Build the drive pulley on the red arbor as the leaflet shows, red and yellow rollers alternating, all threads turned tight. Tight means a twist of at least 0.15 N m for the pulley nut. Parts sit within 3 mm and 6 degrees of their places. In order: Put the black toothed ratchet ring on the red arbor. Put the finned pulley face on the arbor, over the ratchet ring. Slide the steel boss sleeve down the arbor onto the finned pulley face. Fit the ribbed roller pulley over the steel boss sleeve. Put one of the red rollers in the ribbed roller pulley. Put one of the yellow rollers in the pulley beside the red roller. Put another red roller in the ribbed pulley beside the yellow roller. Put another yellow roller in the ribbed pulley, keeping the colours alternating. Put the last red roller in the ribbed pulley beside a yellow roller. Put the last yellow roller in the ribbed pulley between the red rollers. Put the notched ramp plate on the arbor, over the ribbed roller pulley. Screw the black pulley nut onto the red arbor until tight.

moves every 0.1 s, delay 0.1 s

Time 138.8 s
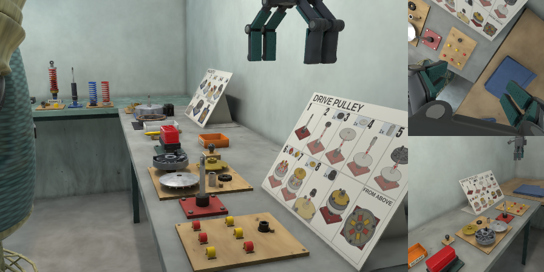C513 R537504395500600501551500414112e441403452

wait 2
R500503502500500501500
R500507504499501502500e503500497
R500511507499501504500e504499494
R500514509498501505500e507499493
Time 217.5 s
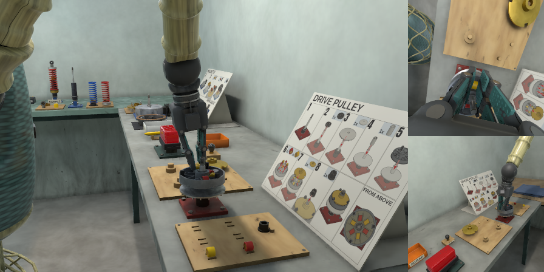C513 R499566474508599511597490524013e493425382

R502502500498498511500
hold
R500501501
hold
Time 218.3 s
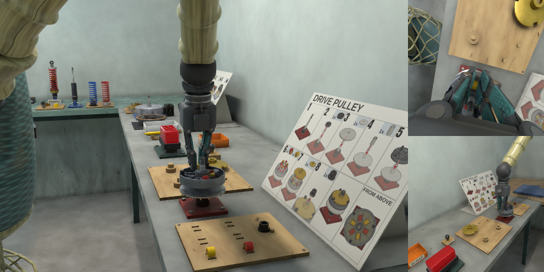C513 R499567474498600509597499525013e498431378

hold
R500500500500500501510
hold
hold
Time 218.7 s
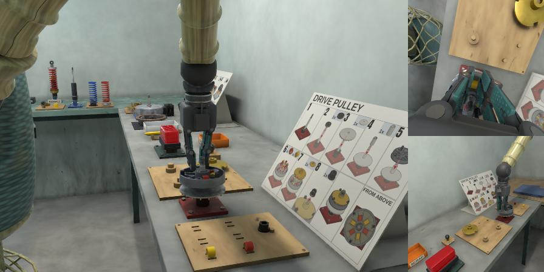C513 R499566474497600509597500525023e498432377

R501501501499500499491
R501501501499500499490
R500501500500500500490
hold
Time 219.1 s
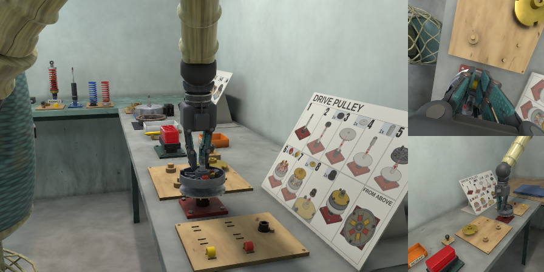C513 R500567474498600509597500525014e498431378

hold
hold
hold
R500501500500500500503
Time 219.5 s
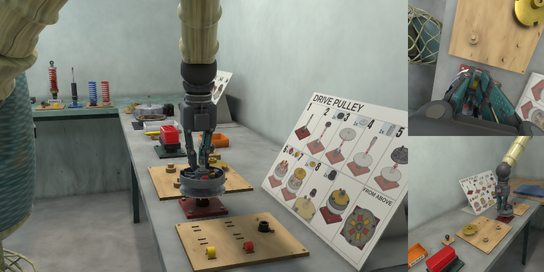C513 R500567474498600509597500525014e498431378

hold
hold
hold
hold
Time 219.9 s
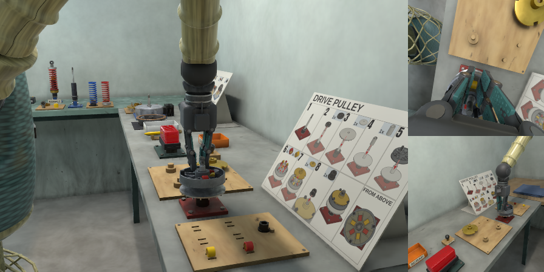C513 R500567474498600509597500525016e498431378

hold
hold
hold
hold
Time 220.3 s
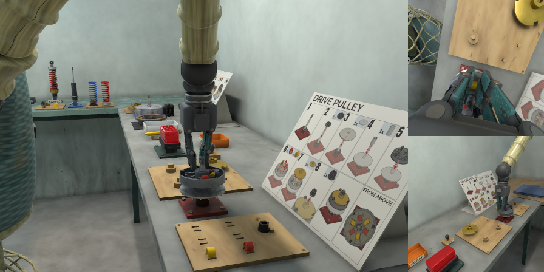C513 R500567474498600509597500525016e498431378

hold
hold
R500495500e500501495
R500488500e497500490
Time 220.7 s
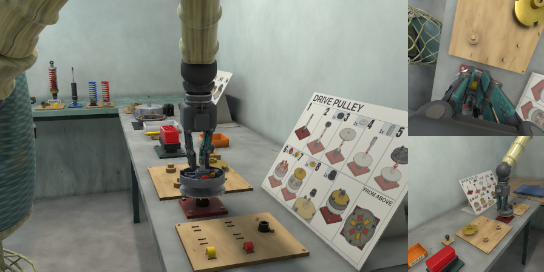C513 R500566474498600509597500525017e498432377

R500478499e492496485
R501472496e488495479
R505472489e487498472
R508478479500500500512e488503465
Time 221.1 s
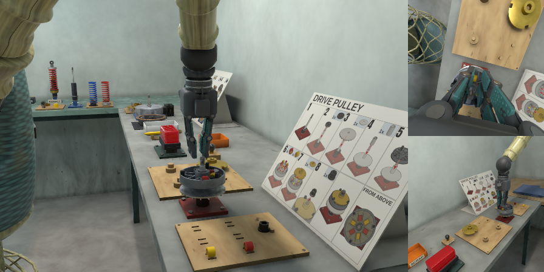C513 R501555472498600509597500525017e493430368

R512489469e491509460
R515500462e492515457
R517509458e493519458
R517515458e494521460
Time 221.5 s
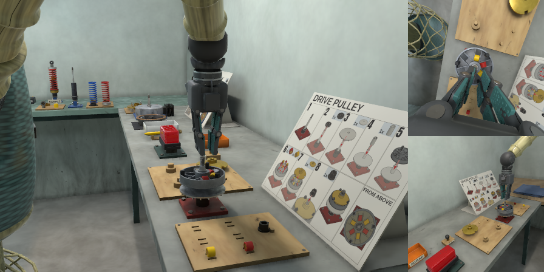C513 R507554456498600510597500525021e490437348

R516520459499499500500e495523464
R516523459e495524466
R516524459e494524467
R516524459e493524468
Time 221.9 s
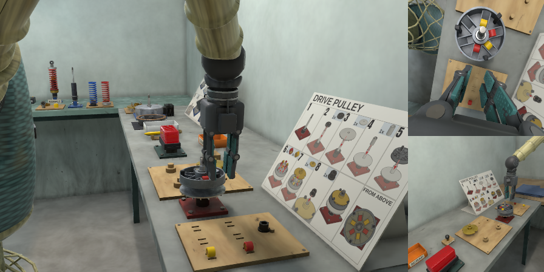C513 R515563439498600510596500526029e488448332

R516525460e492524470
R516524461e491524472
R514522464e491521475
R512518469e492517481
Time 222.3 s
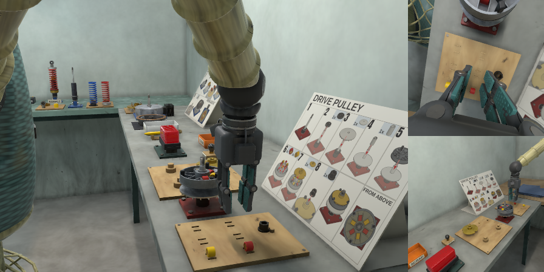C513 R521573422498599510596500526029e484459318

R509513478e494511488
R506508487e497506494
R502504494
R501501498499500500500
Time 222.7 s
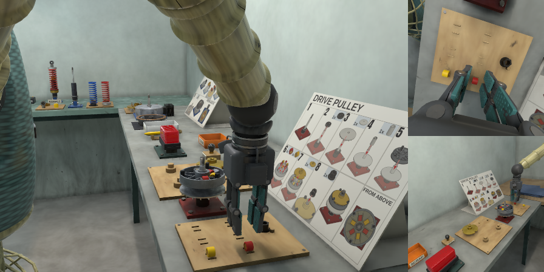C513 R524577416498600509596500526029e482463314

R500500500
hold
hold
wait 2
R500501501
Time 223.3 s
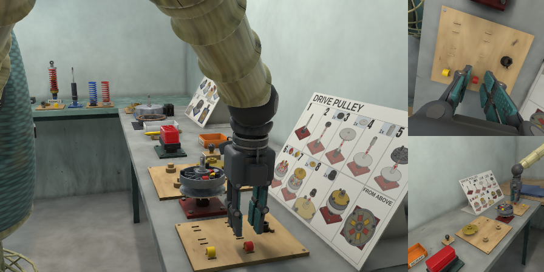C513 R524577415498600509596500526029e482462315

R501504501500499500500
R501508501
R501511501500499500500
R501511501
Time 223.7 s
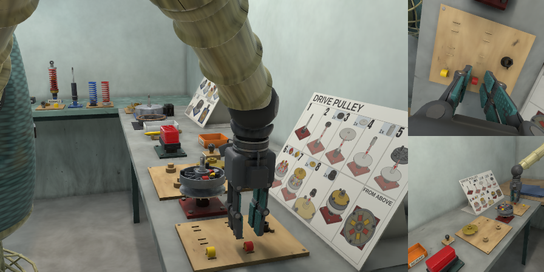C513 R525580416498600509596500527029e484463316

R501510500e504506500
R500507500
R500504500
hold
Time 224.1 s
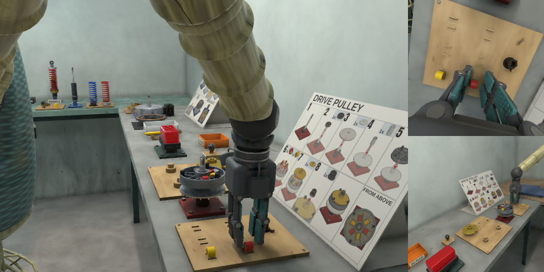C513 R525584416498600509596500528029e486465316

hold
R500500500500499500479
hold
hold
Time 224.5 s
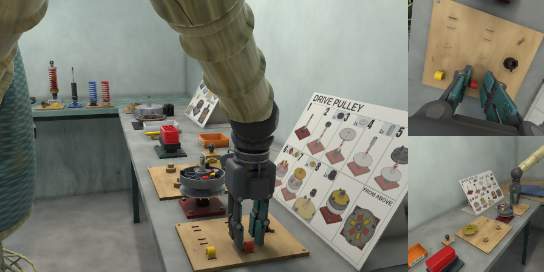C513 R525584416498600509596500529017e486465316

hold
hold
hold
R500496500
R499491501
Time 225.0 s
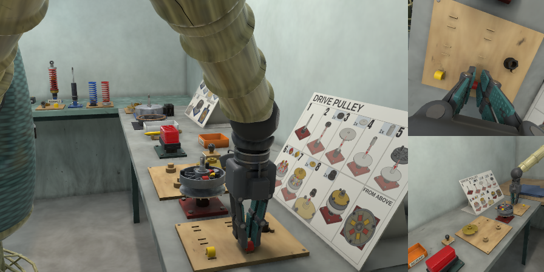C513 R525583416498600509596500529013e485465316

R497484504500498500500
R494478509500495501500e496493501
R489475517499490502500e501491506
R484475525499485502500e507489515
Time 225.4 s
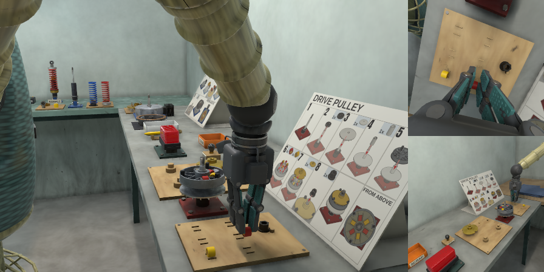C513 R522573421496600507592501539013e484461317

R479476533499481503500e512484523
R476476538498478504500e516480531
R475477541498476504500e518479538
R475478541498475504500e516478538
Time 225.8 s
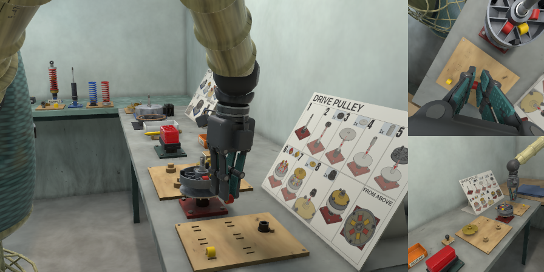C513 R512564435490600502577506564013e490452331

R475478540498476504500e515479540
R474479540498476504500e514480543
R474481541498476503500e513480547
R475484540497476503500e513482548
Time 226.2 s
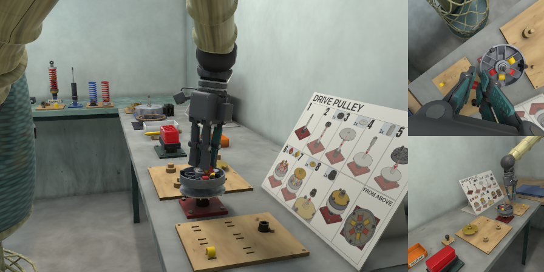C513 R501556452487599493548512587013e496442351

R478492535498479502500e512487546
R483502529498483502500e512493540
R489512519499488501500e512499531
R494518510500494501500e510503521
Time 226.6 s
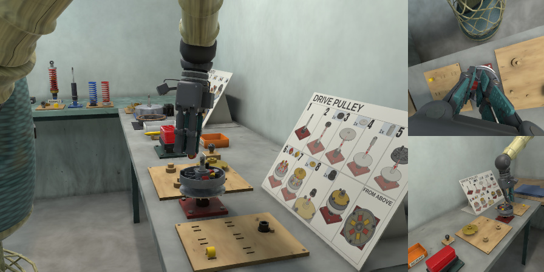C513 R493556464488598486524517596013e501438369

R498516504500498500500e508504512
R500512501
R500506500
hold
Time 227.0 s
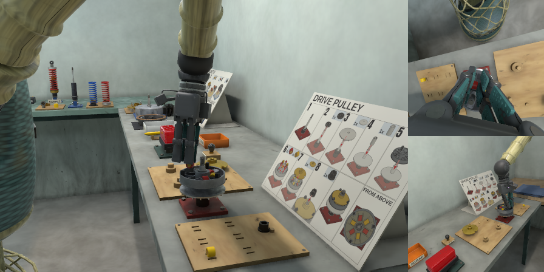C513 R492561465488598485522517596013e503439373

hold
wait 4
R500502501
R501505502
R501506503
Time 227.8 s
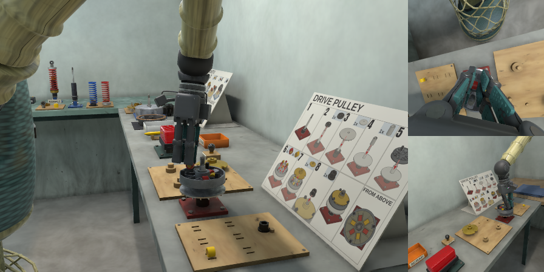C513 R492562466488598485522517596013e504440374

R501506504
R501506504
R501505503
R500504502501500500500
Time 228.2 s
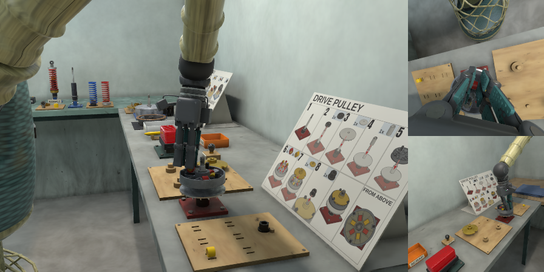C513 R493564467488598485522517596013e505440377

R500503502
R499503500505500499500
R499503498510500497500
R499502496511500497500
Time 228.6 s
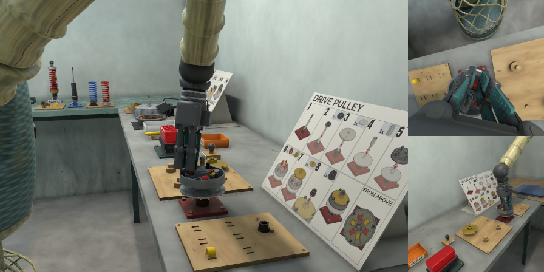C513 R493566467489599491522512597013e505442372

R499503496510499498500
hold
hold
hold
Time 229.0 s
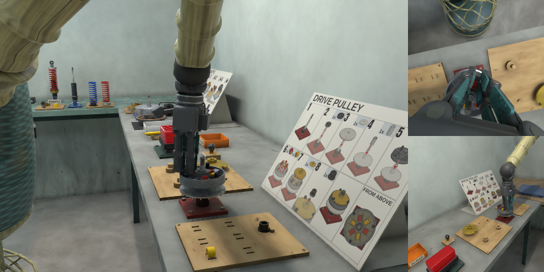C513 R492567466492600502521499598013e504444365

R500500500500500500510
R500500500
hold
R500501500500500500492
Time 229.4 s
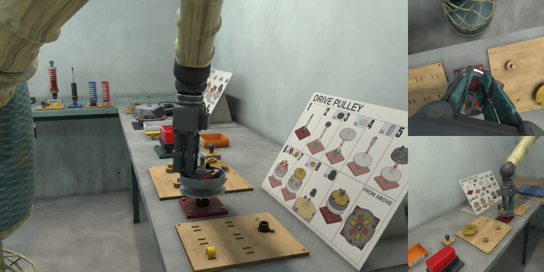C513 R492566466492600502521499598022e504444364

hold
hold
hold
hold
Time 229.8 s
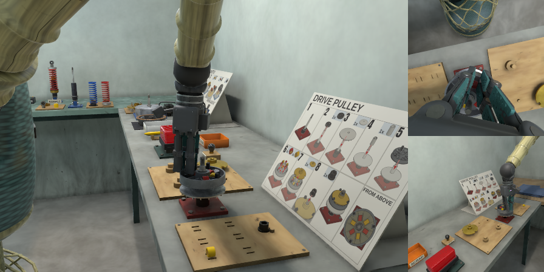C513 R492566466492600503521499598014e504444364

hold
hold
hold
hold
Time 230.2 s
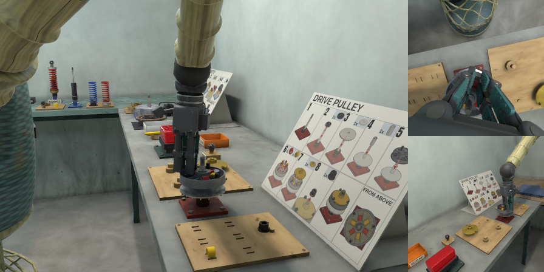C513 R492566466492600502521499598014e504444364

hold
hold
hold
R500497500
R500491500
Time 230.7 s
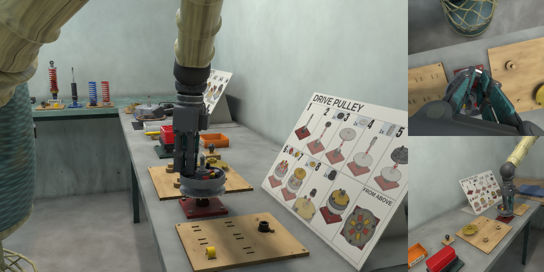C513 R492566466492600502521499598014e504444364

R500483498500501500500e493497489
R501476495500503500500e490497483
R503474487500508500500e485497474
R505479477500513500515e481500465
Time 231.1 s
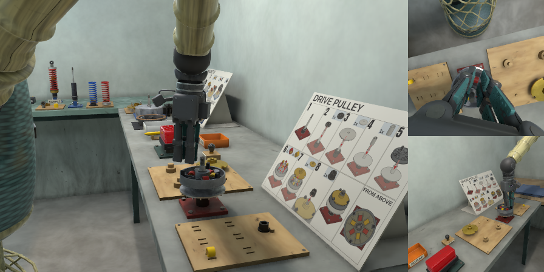C513 R493557463492600503527499596014e499442356

R507490466500518500500e479506458
R509502459499522500500e481513454
R510513455499525500500
R511521454499525500500
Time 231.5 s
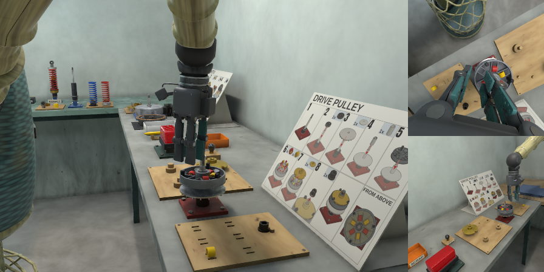C513 R497557447493600506556499583029e491448336

R510525453499525500500
R509524456499524500500e481528457
R506517469499517499500
R503510483499509499500
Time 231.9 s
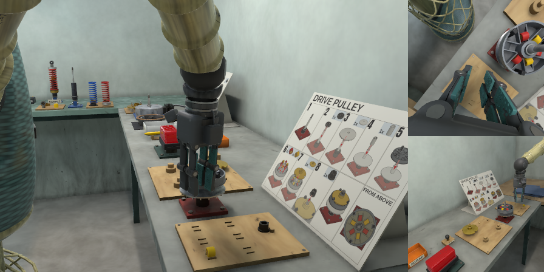C513 R502566429495600508580499559029e483459317

R502506491499505499500
R502505493499505500500
R502504492499505500500e497506493
R502505490499505500500e498519486
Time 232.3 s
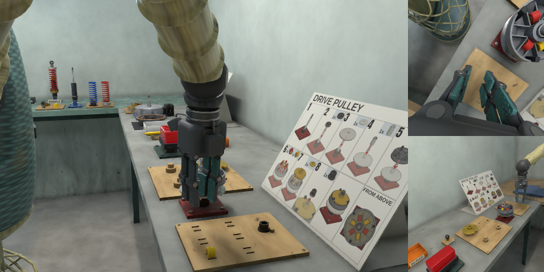C513 R503568426495600508584500554029e481462314

R502506491500505500500e499536481
R502505492500505500500e499548476
R501505492499504500500e500563473
R501506492499504500500e500574475
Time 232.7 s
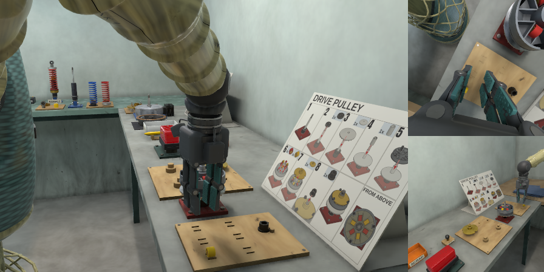C513 R503571421496600508588500547029e480483303

R502507491500506500500e496580478
R503507489500507500500e491579483
R502507488499506500500e490574488
R502508488499506500500e489566493
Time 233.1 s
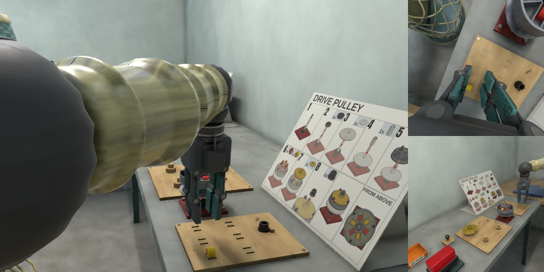C513 R505573417497600509592500540029e477519295

R502508488499507500500
R502507488499507500500
R502507489499506499500e487531497
R502506490499505499500e488521496
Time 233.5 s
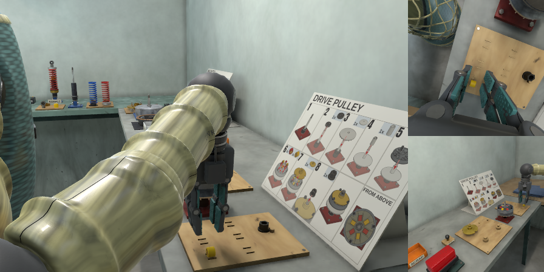C513 R506576412498600509595499530029e472540294

R501503494500503500500e493509498
Re498501499
hold
R499500501499500500500
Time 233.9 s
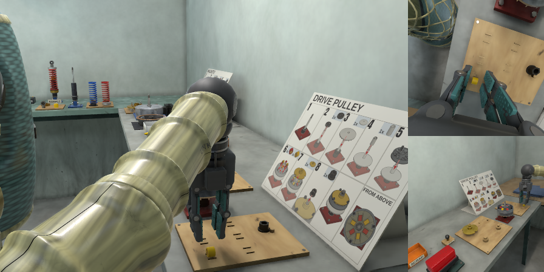C513 R507577410498600509596500527029e470543293

hold
hold
R500500500
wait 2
R500502500
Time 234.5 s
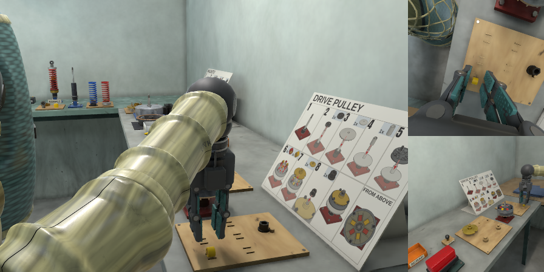C513 R506577410498600509596500527029e470542293

R501504500e499496498
R501508500e499492498
R502510500500499500500e499493498
R502511500e499494498
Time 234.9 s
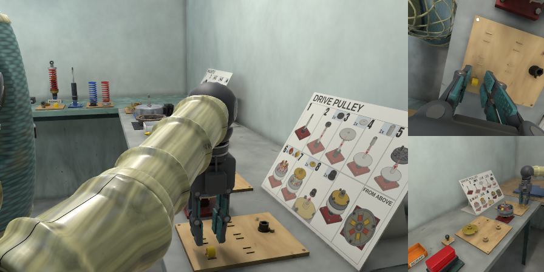C513 R507581410498600509596500528029e470539293

R501510499e499493499
R500507500e499493498
R500504500e499495498
Re500496499
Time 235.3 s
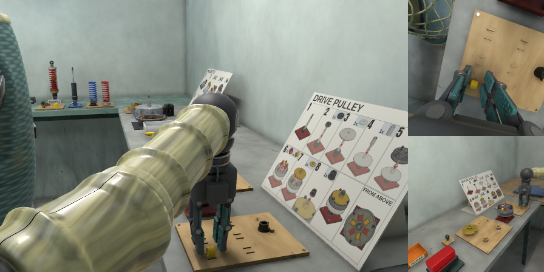C513 R507584410498600509596500528029e470536292

hold
hold
R499500501500500500479
hold
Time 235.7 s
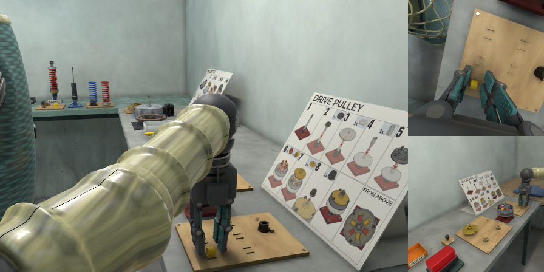C513 R507584410498600509596500528017e470536292

R500500500
hold
hold
hold
R500496500
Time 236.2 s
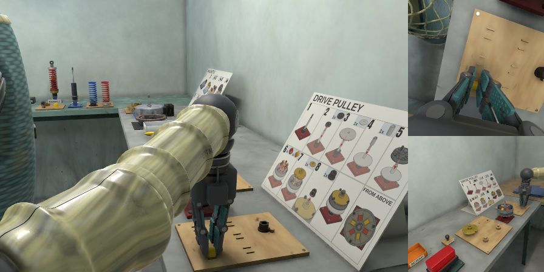C513 R507584410498600509596500528013e470536292

R500491501e502492500
R499484504500496499500e506481501
R498479508500490499500
R496478515501482499500
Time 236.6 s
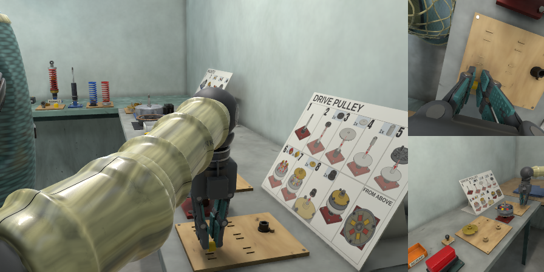C513 R507578412498600508594499535013e472529292

R495478521501474499500
R494480527501467498500
R493482531503462498500
R492484533503459498500
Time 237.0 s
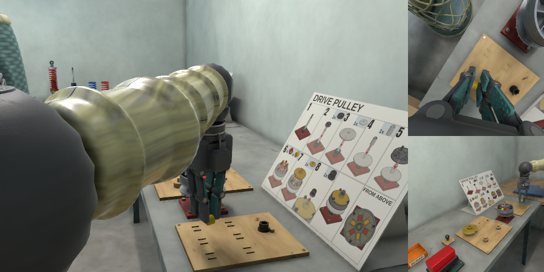C513 R505570421497600509573496569013e483506300

R492484533504459499500
R492484533504459500500
R492484533504459500500
R491486533504459500500
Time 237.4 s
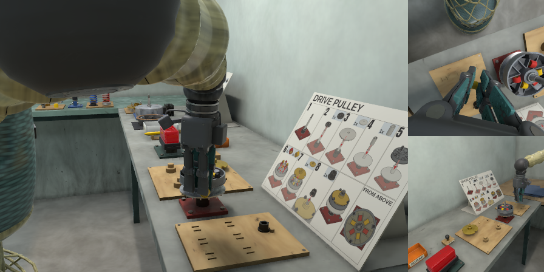C513 R501563435493599510519491598013e492484314

R491488533505459501500e520474533
R492492533505459502500e520475535
R493496531504461502500e519475537
R494500527503467501500
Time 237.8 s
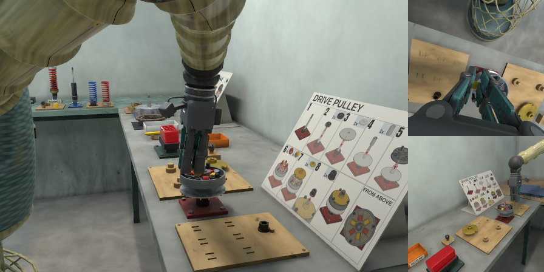C513 R496559449486599509459486590013e501471330

R495504520502475501500
R497506512502484501500
R499506506502492501500
R500503502501497501500
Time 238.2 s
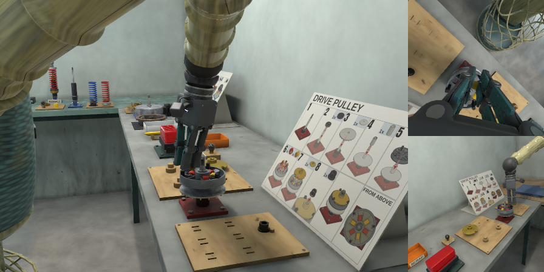C513 R494561457482598507432483572013e505468338

R500501500
hold
hold
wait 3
R501502499
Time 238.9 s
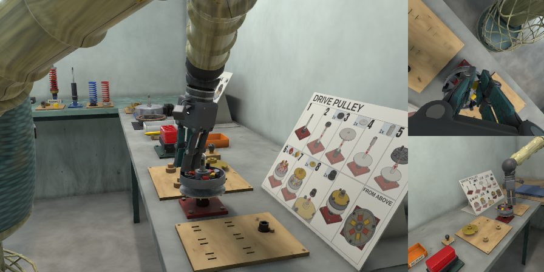C513 R494561457482598507431482571013e506469338

R502504498
R502506497
R502506497
R502506497
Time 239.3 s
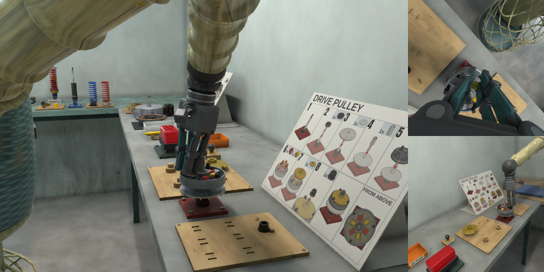C513 R495563456481598507431482571013e506470338

R502505498
R502504499
R501503499499500499500
R500503500496500496500
